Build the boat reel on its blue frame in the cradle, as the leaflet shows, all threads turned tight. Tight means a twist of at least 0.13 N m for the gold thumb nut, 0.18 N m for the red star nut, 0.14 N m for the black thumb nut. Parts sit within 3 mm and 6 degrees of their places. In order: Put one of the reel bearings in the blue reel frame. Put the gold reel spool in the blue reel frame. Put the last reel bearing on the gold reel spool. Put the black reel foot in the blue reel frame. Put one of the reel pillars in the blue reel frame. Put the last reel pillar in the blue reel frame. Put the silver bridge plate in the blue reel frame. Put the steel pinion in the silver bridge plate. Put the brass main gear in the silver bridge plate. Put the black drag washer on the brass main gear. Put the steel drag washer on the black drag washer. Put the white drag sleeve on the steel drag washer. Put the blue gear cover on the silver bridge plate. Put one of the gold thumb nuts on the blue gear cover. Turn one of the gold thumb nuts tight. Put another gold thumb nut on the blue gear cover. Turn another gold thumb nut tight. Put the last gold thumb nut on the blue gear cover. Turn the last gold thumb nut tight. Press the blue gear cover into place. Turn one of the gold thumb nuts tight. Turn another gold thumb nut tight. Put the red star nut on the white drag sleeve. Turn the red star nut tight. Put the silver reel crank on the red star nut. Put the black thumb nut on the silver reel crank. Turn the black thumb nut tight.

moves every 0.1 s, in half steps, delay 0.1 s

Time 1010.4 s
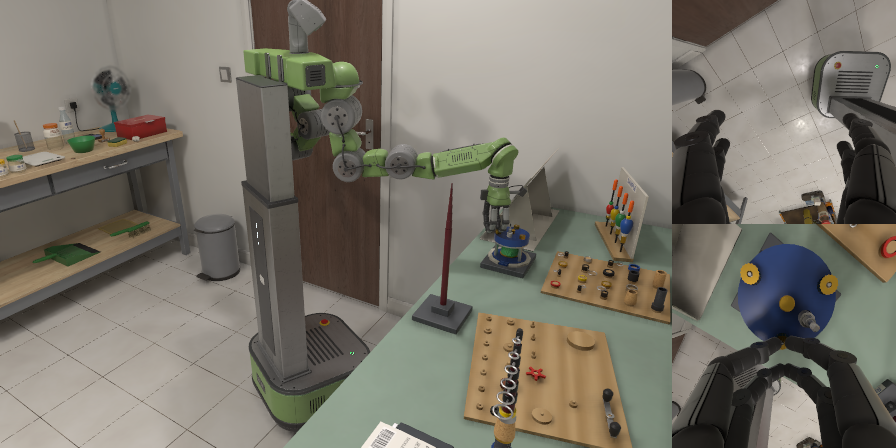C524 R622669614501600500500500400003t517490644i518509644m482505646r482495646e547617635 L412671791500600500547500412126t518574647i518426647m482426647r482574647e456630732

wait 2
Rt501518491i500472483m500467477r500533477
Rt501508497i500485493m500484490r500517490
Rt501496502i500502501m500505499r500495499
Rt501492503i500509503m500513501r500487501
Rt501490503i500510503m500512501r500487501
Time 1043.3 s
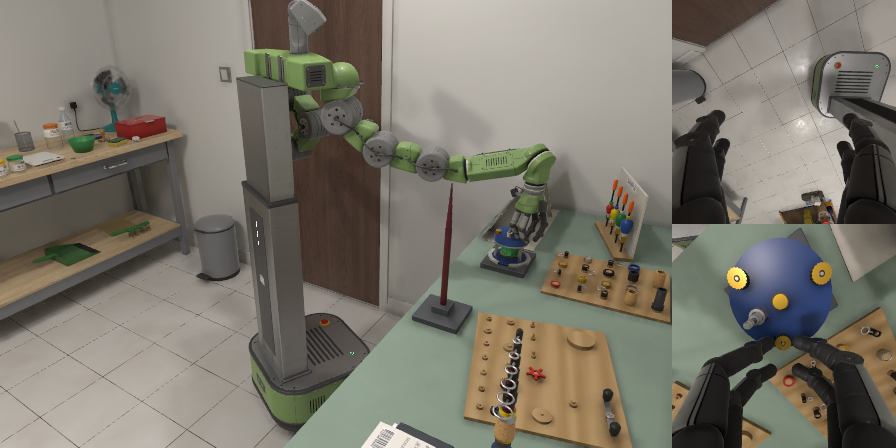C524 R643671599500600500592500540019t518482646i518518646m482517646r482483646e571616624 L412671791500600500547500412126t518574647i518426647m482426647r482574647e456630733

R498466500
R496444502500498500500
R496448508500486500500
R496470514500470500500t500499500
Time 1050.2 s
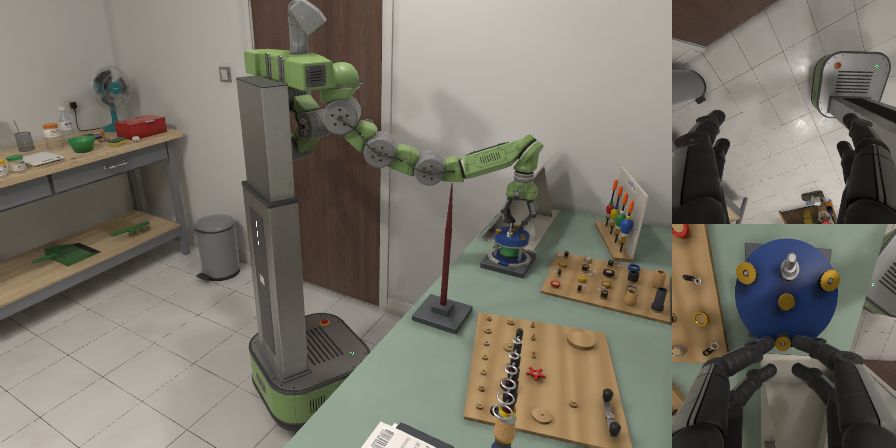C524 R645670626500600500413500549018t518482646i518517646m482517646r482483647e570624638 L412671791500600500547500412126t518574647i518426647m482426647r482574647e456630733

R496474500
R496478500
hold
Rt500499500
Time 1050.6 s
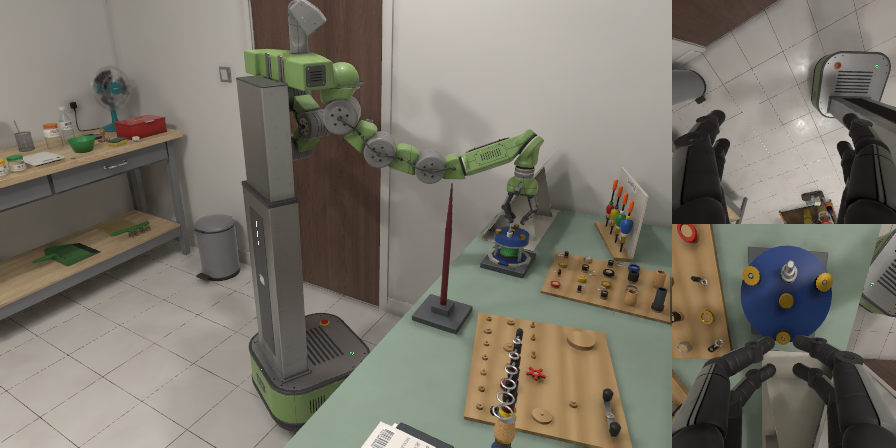C524 R645666626500600500413500549019t518483646i518518647m482518646r482482647e571623638 L412671791500600500547500412126t518574647i518426647m482426647r482574647e456630733

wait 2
Rt500499501i500502501m500502501r500498501
Rt500488504i500513503m500513503r500487503
Rt500468506i500532505m500532505r500468505
Rt500454502i500547501m500547501r500453501
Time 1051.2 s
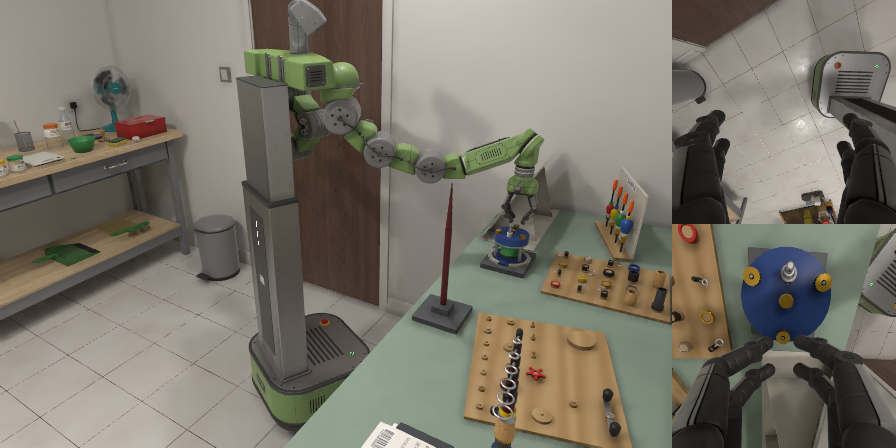C524 R645666626500600500413500549025t518479648i518521648m482520648r482479648e571622638 L412671791500600500547500412126t518574647i518426647m482426647r482574647e456630733

Rt500458497i500544497m500545497r500456497
Rt500473494i500529494r500471495
hold
Ri500505498r500495498
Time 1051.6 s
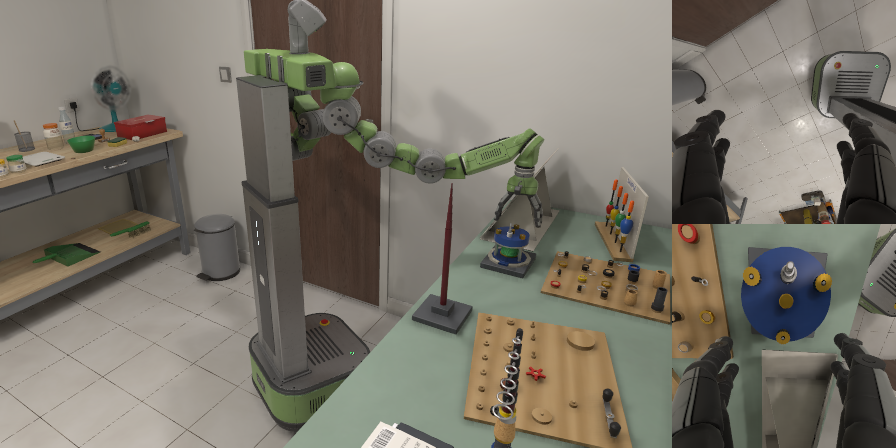C524 R645666626500600500413500549126t518429648i518571648m482571648r482429648e571622638 L412671791500600500547500412126t518574647i518426647m482426647r482574647e456630733

hold
hold
hold
R492478500500504500500t500507500i500495500m500496500r500504500
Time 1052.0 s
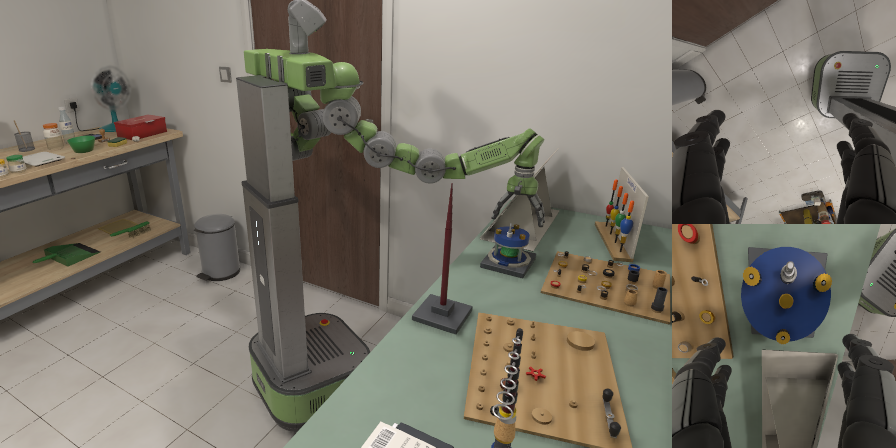C524 R645666626500600500413500549126t518426646i518574647m482574647r482426647e571622638 L412671791500600500547500412126t518574647i518426647m482426647r482574647e456630733

R486462498500506500500t500513500i500490500m500490500r500510500
R476460494500512500500i500488500m500489500r500512500
R468470491500516500500t500509500i500489500m500490500r500511500
R462474489500518500500t500506500i500489500m500490499r500511500e474494497
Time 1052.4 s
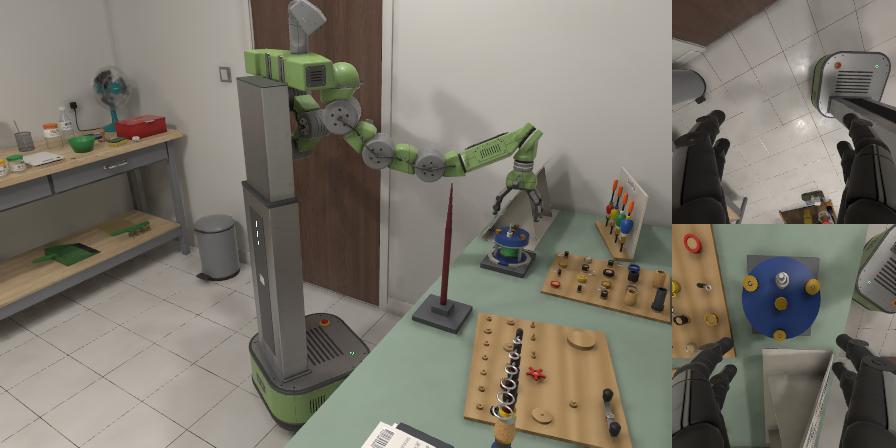C524 R642660625500600500416500554109t518438647i518563647m482563647r482437647e569622637 L412671791500600500547500412126t518574647i518426647m482426647r482574647e456630733

R458476491500520500500t500505500i500489500m500490499r500511500
R456478491500520500500t500505500i500489500m500490500r500511500
R456482491500520502500t500505500i500489500m500488500r500511500
R460480491500520502500t500507500i500489496m500488496r500511496
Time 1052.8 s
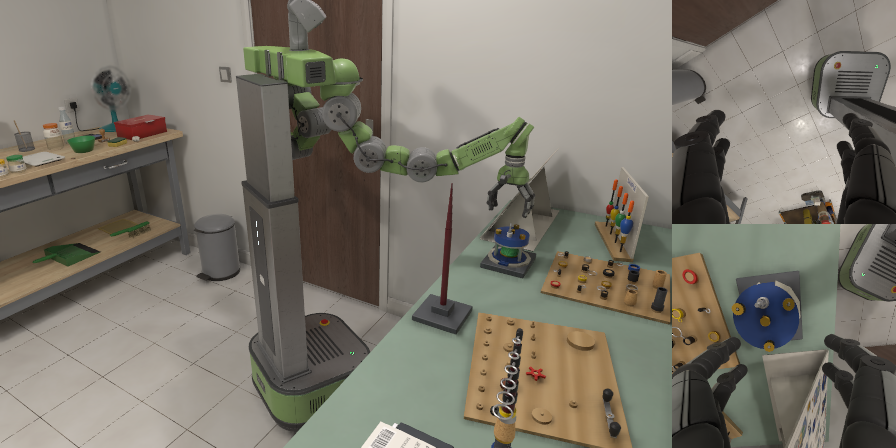C524 R635656623501600500423501564091t518444647i518552647m482553647r482448647e563621637 L412671791500600500547500412126t518574647i518426647m482426647r482574647e456630732

R458486489500520502500t500508500i500489491m500489493r500511491
R458492489500520502500t500508500i500488486m500488487r500512486
R458496489500520500500t500508496i500489487m500488487r500511487
R458500491500520500500t500508493i500489492m500489491r500511492
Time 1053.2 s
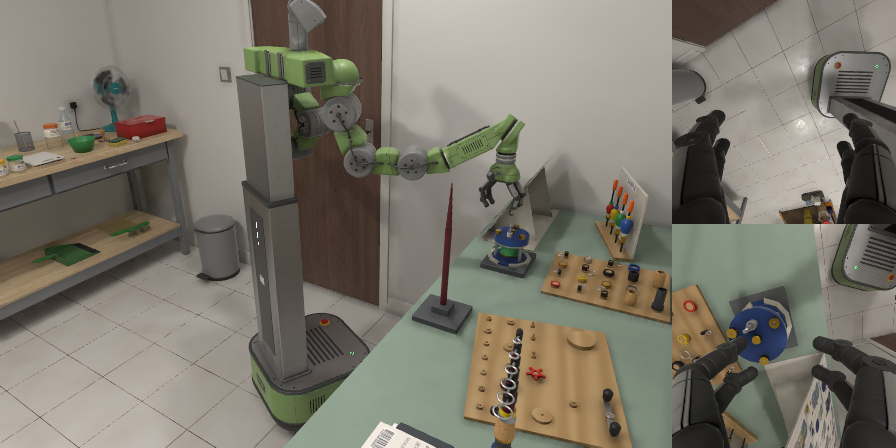C524 R626653621501600500433501575068t518453647i518537639m482538640r482463639e556619636 L412671791500600500547500412126t518574647i518426647m482426647r482574647e456630732

R458502489500520502500t500509489i500496496m500497495r500504496
R458506489500522502500t500512487i500497499m500498499r500503499
R460510489500520500500t500511490i500498499m500497499r500503499
R458516489500520500500t500509495
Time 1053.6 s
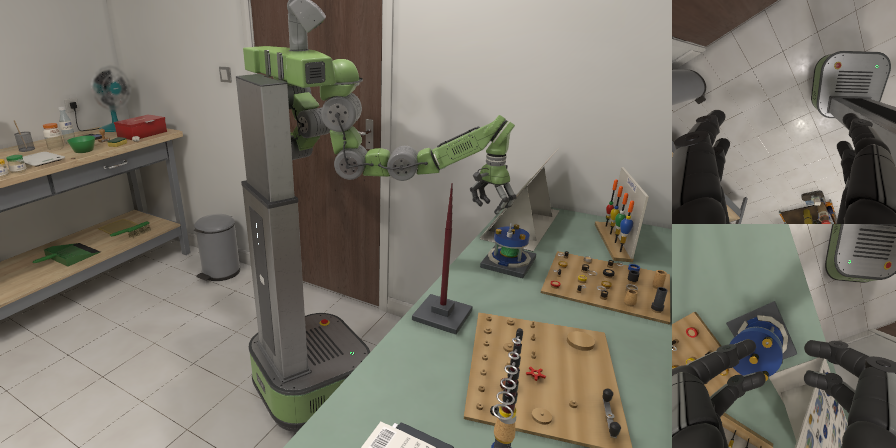C524 R617654618501600500447501585045t518467634i518528631m482529631r482472631e546620637 L412671791500600500547500412126t518574647i518426647m482426647r482574647e456630732

R458522489502520500500t500501503i500493498m500493498r500507498
R458524491502520502500t500494504i500499500m500499500r500501500
R458524491500520502500t500499499
R460524489500522500500t500505496i500501500m500501500r500499500
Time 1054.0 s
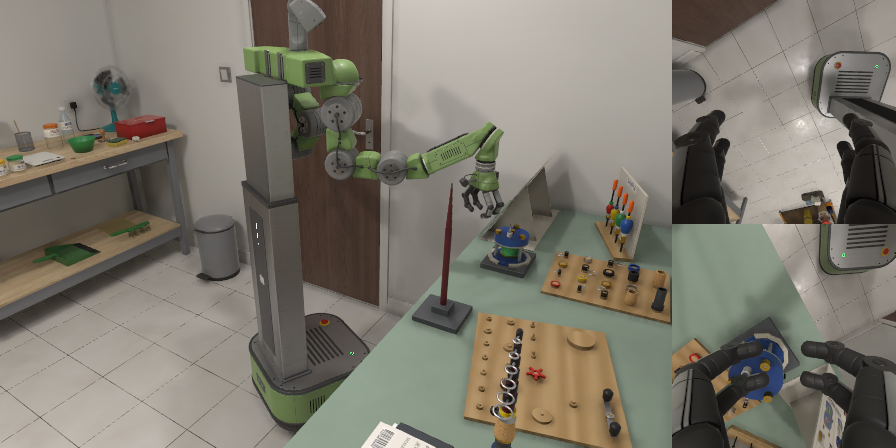C524 R610658616501600500458500591038t518470634i518524630m482524630r482476630e540623637 L412671791500600500547500412126t518574647i518426647m482426647r482574647e456630732

R460526489500520500500t500514492i500490495m500490495r500510495
R458526489500520500500t500501499i500501501m500500501r500499501
R458524489500520502500t500499500m500502501
R460526491500520502500t500496502i500506503r500494503
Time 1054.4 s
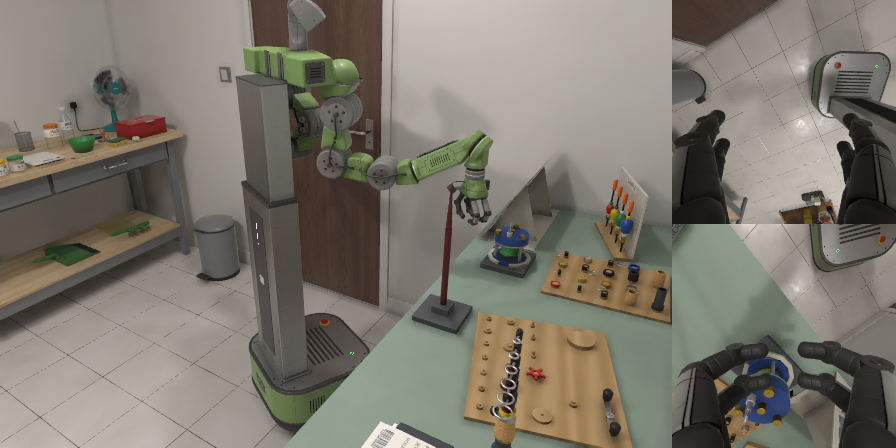C524 R601664614501600500472500596026t518478628i518520628m482520628r482480628e533628637 L412671791500600500547500412126t518574647i518426647m482426647r482574647e456630732

R464530491500518500500m500503501
R474538493500512500500
R484540496500508500500
R492528498
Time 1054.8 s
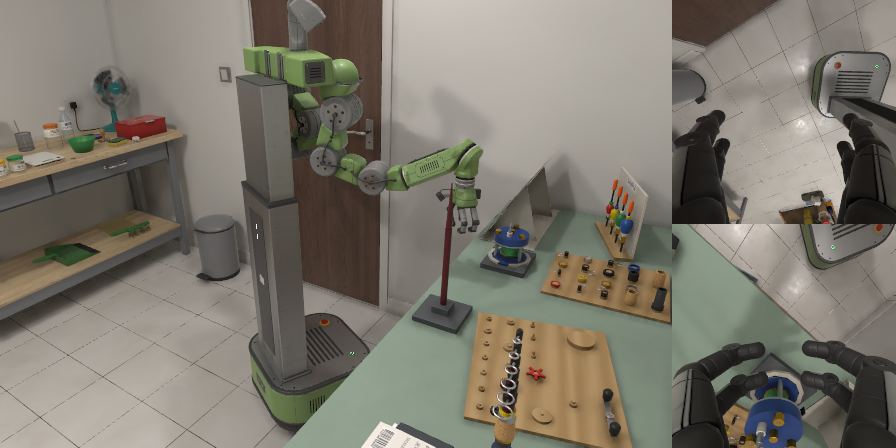C524 R594670612501600500485500599036t518474630i518526631m482526630r482474631e526633638 L412671791500600500547500412126t518574647i518426647m482426647r482574647e456630732

hold
R498500500
hold
B499500499
B492499491
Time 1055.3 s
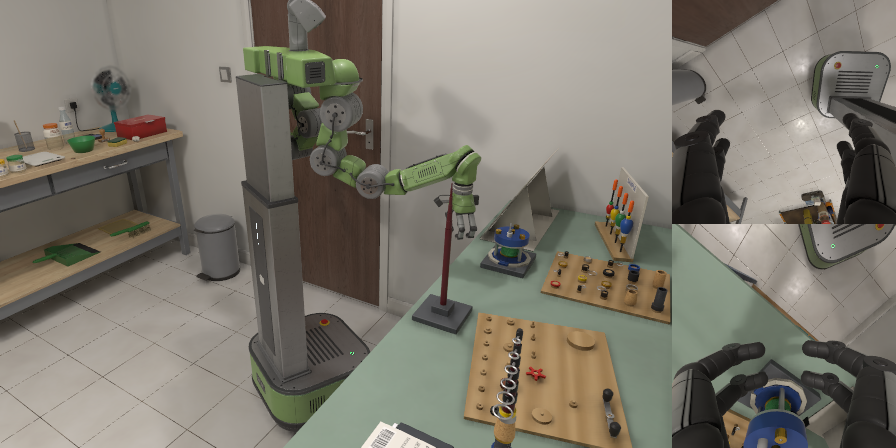C524 R593674612501600500486500599036t518474630i518526631m482526631r482474631e525635639 L412671791500600500547500412126t518574647i518426647m482426647r482574647e456630732

B480497477
B465494460
B452493446
B443493437
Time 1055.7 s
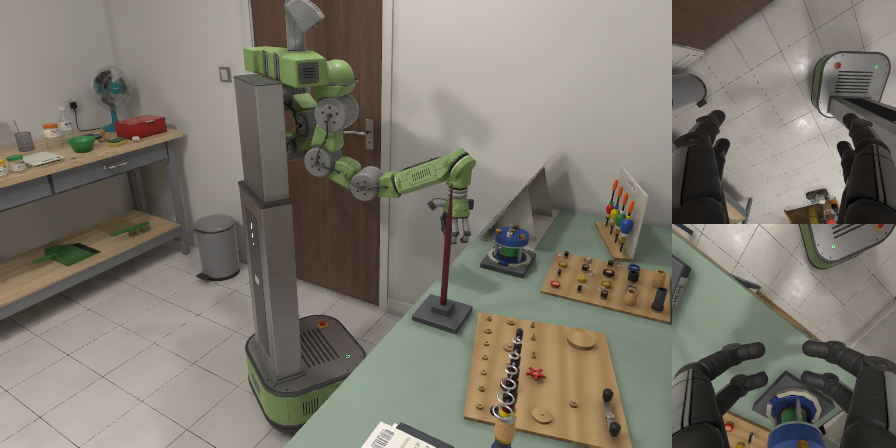C524 R580674596500600499494501600036t518474630i518526631m482526631r482474631e509635625 L414671790499600499540500408126t518574647i518426647m482426647r482574647e451629725

B440493433
B442493435
B448493440
B458495452
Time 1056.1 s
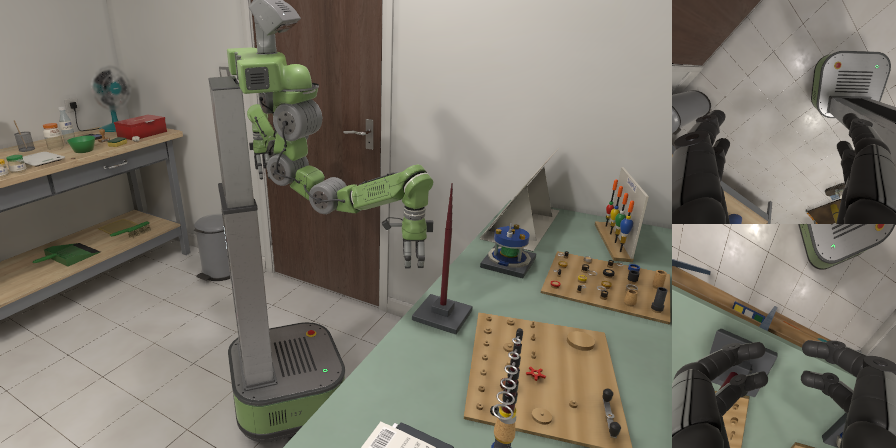C524 R539674560501600500513500599036t518474630i518526631m482526631r482474631e478635603 L412671781500600500522500402126t518574647i518426647m482426647r482574647e438630712

B471496466
B487498484
B500496495
B510489499
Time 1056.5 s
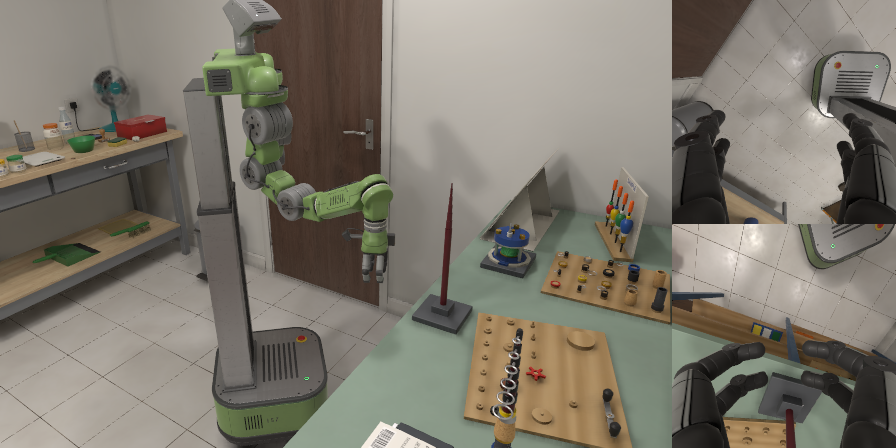C524 R520673548501600500521500598036t518474630i518526631m482526631r482474631e466635597 L412671779500600500513500401126t518574647i518426647m482426647r482574647e434630709

B518478497
B525469494
B531461492
B535454491
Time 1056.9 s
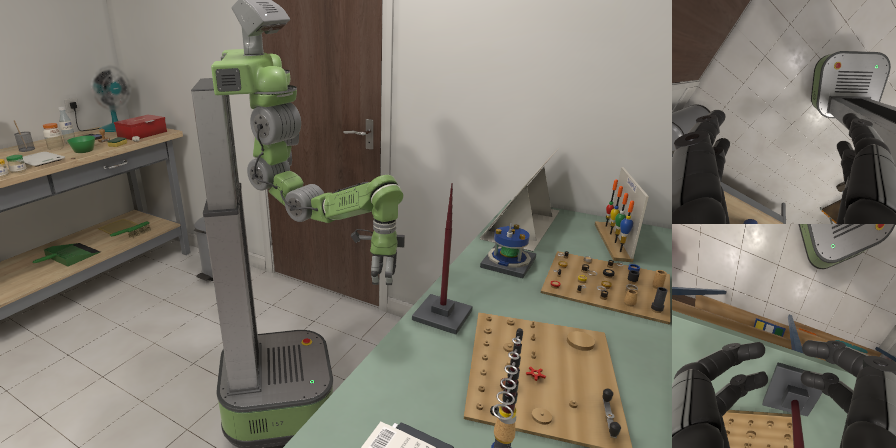C524 R527673542501600499522501598036t518474630i518526631m482526631r482474631e473635590 L421672774500600499513499401126t518574647i518426647m482426647r482574647e442629702

B538449490
B540447490
B542447489
B541449490
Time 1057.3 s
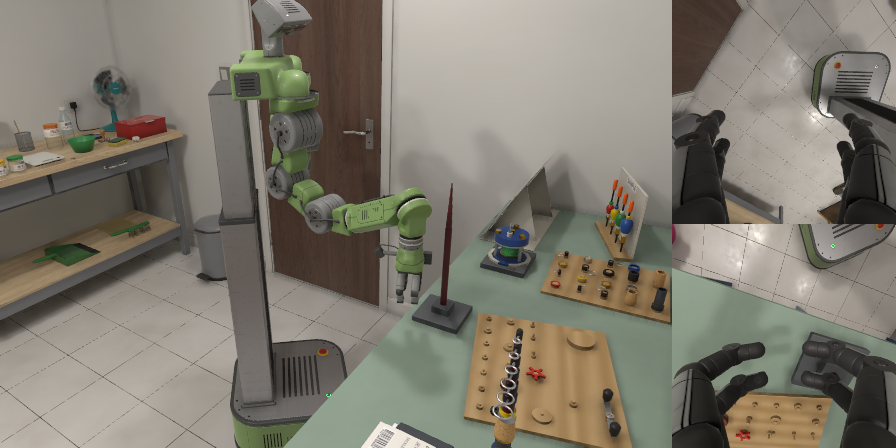C524 R542674520501600500525500597036t518474630i518526631m482526631r482474631e489635571 L443671754500600500510500400126t518574647i518426647m482426647r482574647e461630683

B538452490
B533458492
B528465493
B521473495
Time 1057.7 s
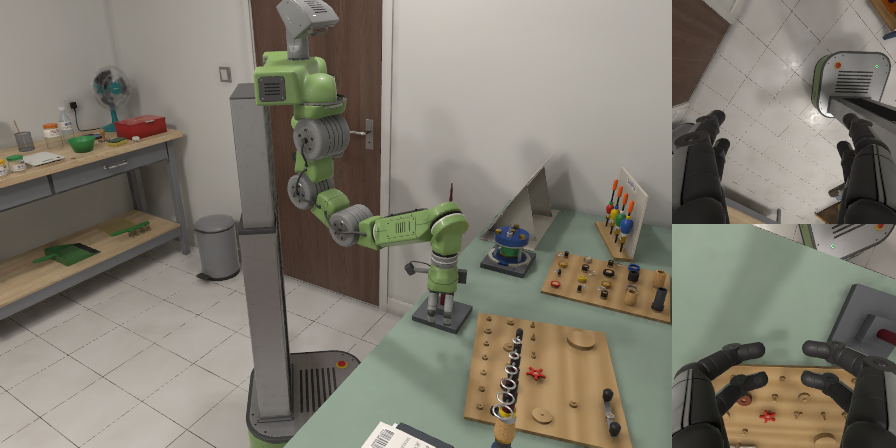C524 R558674498500600500528500596036t518474630i518526631m482526631r482474631e505635551 L464671736499600500507500400126t518574647i518426647m482426647r482574647e480630664

B514482496
B506492498
hold
hold
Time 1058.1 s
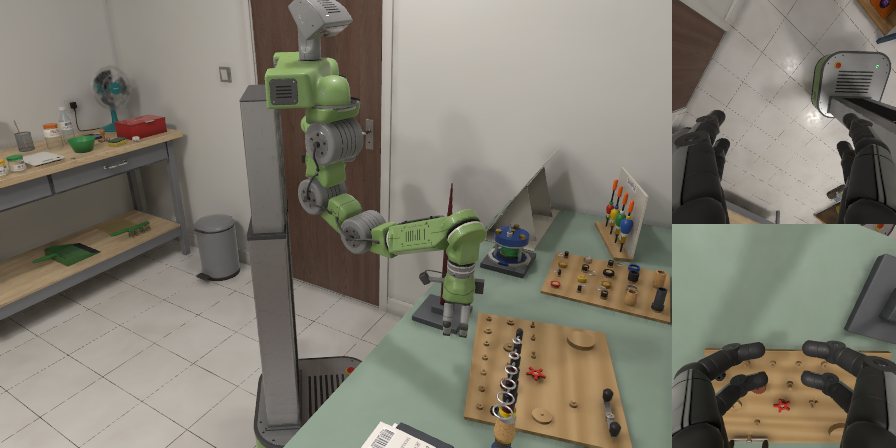C524 R563674489500600500529500596036t518474630i518526631m482526631r482474631e511635543 L473671728500600500506500400126t518574647i518426647m482426647r482574647e488630657

hold
hold
hold
hold
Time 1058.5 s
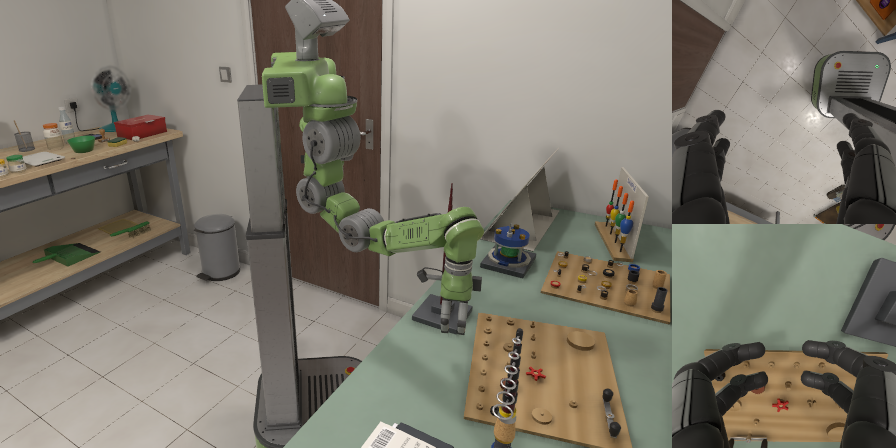C524 R562674490501600500529500596036t518474630i518526631m482526631r482474631e511635543 L472671729500600500506500400126t518574647i518426647m482426647r482574647e488630657

hold
hold
hold
R516494497500498500500
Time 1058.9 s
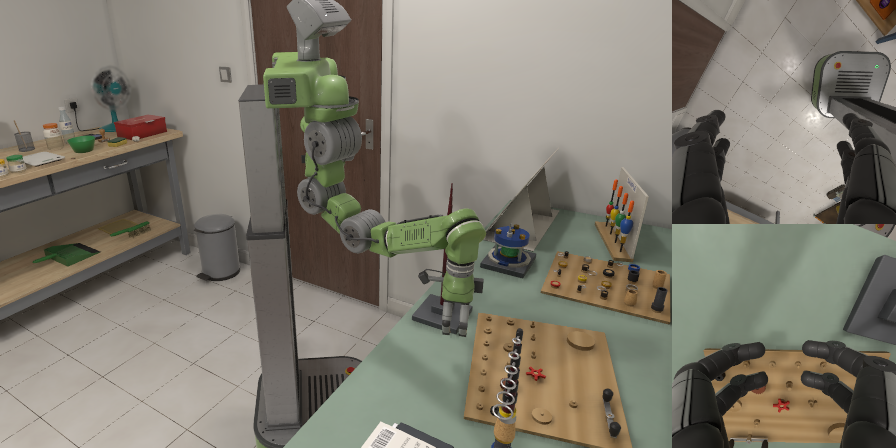C524 R563674490500600500529500596036t518474630i518526631m482526631r482474631e511635543 L472671728500600500506500400126t518574647i518426647m482426647r482574647e488630656

R540496487500494500500e530486479
R577506476500488500500e551482464
R609522467500484500500
R631528459500482500500
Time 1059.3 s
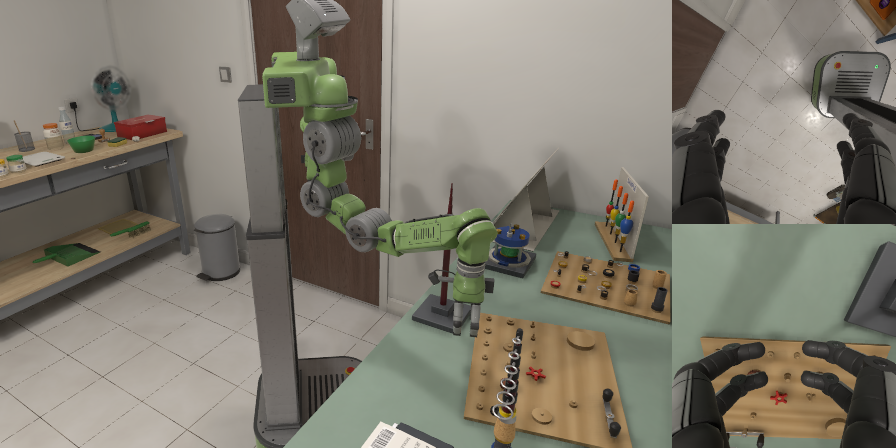C524 R571674487500600500525500597036t518474630i518526631m482526631r482474631e517633539 L472671729500600500506500400126t518574647i518426647m482426647r482574647e488630657

R639530457499480498500
R637532458498480496500
R625534464496480497500
R593540473496486497500
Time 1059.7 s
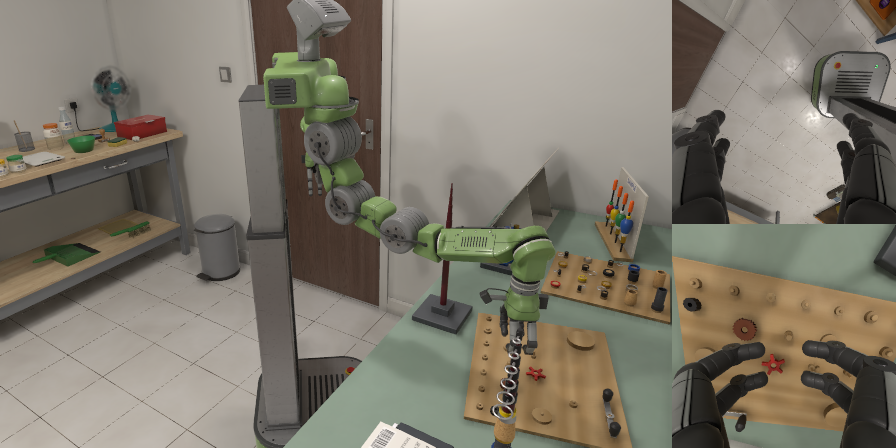C524 R602682478499600501510499600036t518474630i518526631m482526631r482474631e544623523 L472671728500600500506500400126t518574647i518426647m482426647r482574647e488630657

R558544483496490497500
R525532492
R508510498
hold
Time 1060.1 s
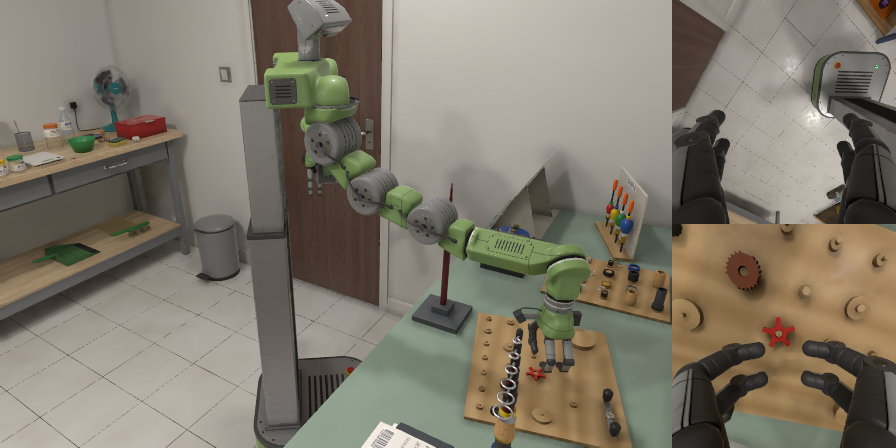C524 R613689475498600501503499600036t518474630i518526631m482526631r482474631e551618520 L472671728500600500506500400126t518574647i518426647m482426647r482574647e488630657

hold
R499506498499498498500
R501516493499496498500
R502526495
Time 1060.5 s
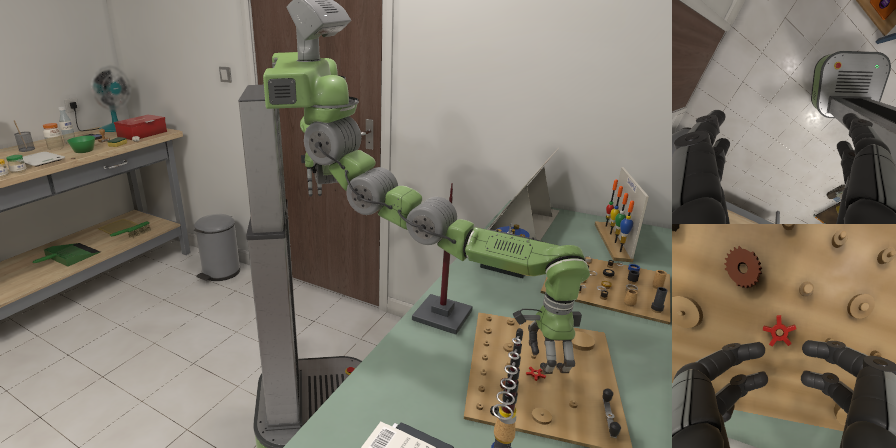C524 R613690474500600500502500600036t518474630i518526631m482526631r482474631e551618519 L472671728500600500506500400126t518574647i518426647m482426647r482574647e488630657

R499530498
R498526501
R498518501499500498500t500504500i500497500m500497500r500503500
Rt500506500i500495500m500495500r500505500
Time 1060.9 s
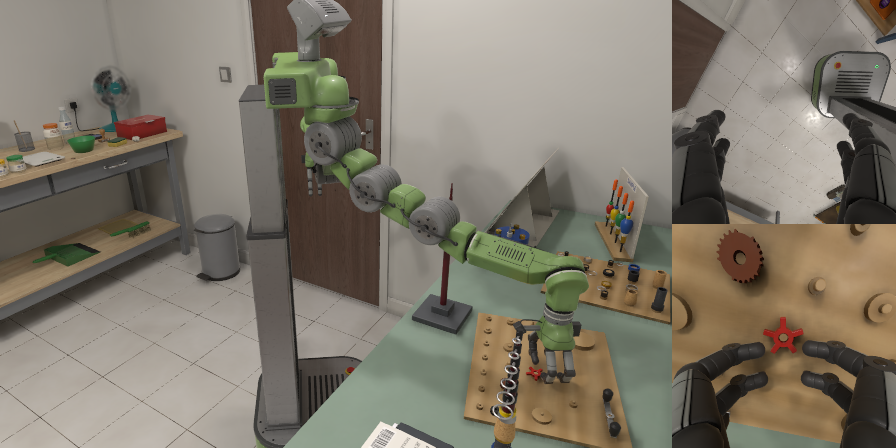C524 R613696473500600500502500600036t518474630i518526631m482526631r482474631e552618518 L472671728500600500506500400126t518574647i518426647m482426647r482574647e488630657

Ri500495500r500505500
Ri500495500m500495500r500505500
Ri500495500m500495500r500505500
Rt500501500i500495500m500495500r500505500
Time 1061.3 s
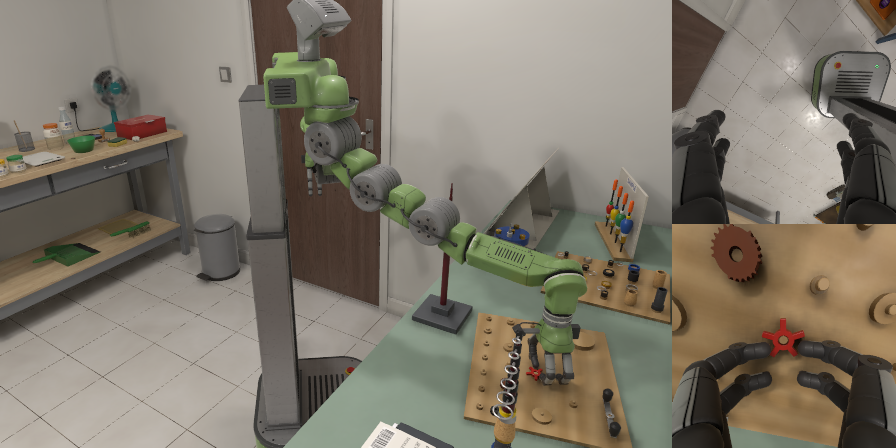C524 R613697474500600500502500600024t518480630i518521631m482520631r482480631e552618518 L472671728500600500506500400126t518574647i518426647m482426647r482574647e488630657

Rt500502500i500495500m500495500r500505500
Rt500503500i500495500m500495500r500505500
Rt500504500i500495500m500495500r500505500
Rt500499500i500499500m500495500r500505500
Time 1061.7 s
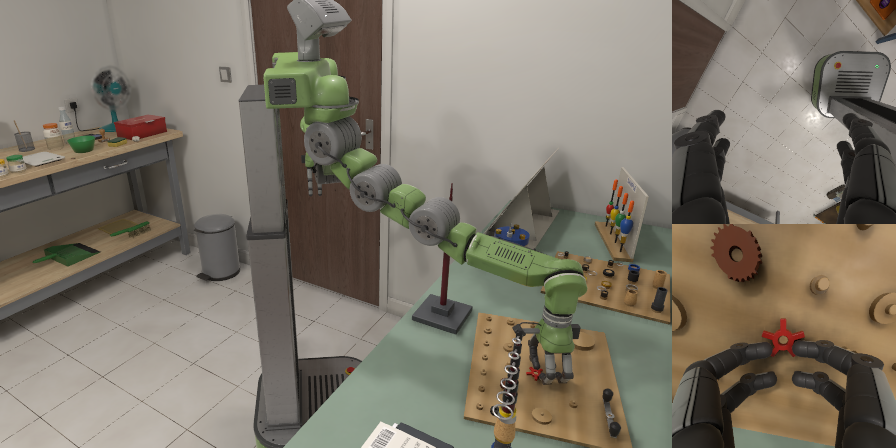C524 R613697474500600500502500600018t518482630i518516631m482515631r482485631e552618519 L472671728500600500506500400126t518574647i518426647m482426647r482574647e488630657

Ri500500499m500495500r500505500
Rm500495500r500505500
Rm500495500r500505500
Rm500495500r500505500
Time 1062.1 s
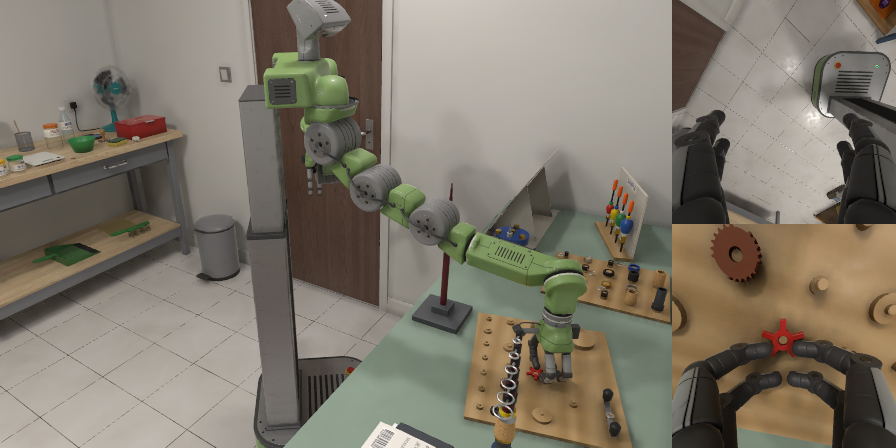C524 R613697474500600500502500600019t518481630i518516630m482509631r482491631e552618519 L472671728500600500506500400126t518574647i518426647m482426647r482574647e488630657

Rt500503500i500498500m500498499r500502499
Rt500506499i500494498m500496497r500504497
Rt500507500i500499500m500497499r500503499
Rt500503499i500497499m500497499r500503499
